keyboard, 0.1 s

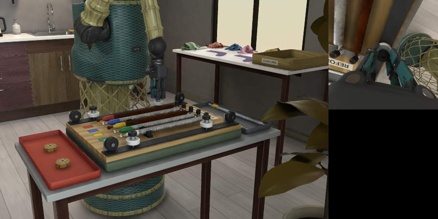R -32 433 1658, 1 100 0, -61 0 79, 28. Base. Camera 556, 0 29 96, 100 1 0

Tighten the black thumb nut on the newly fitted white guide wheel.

> x28
